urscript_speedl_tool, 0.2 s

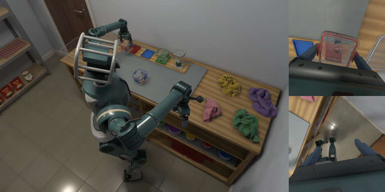R 108 886 567, 0 100 0, 22 0 -97, 110. L -258 1122 1509, 0 100 -1, -78 0 63, 105. Base. Camera 1254, -7 78 62, 100 9 0

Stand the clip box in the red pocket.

speedl(in_tool([0.000, 0.000, 0.000, 0.00, 0.00, 0.00]), a=5) # right
rq_move(0) # right
speedl(in_tool([-0.182, -0.018, 0.001, 0.00, -0.02, -0.32]), a=5) # left
rq_move(35) # left
set_base([0.000, 0.000, 0.00])
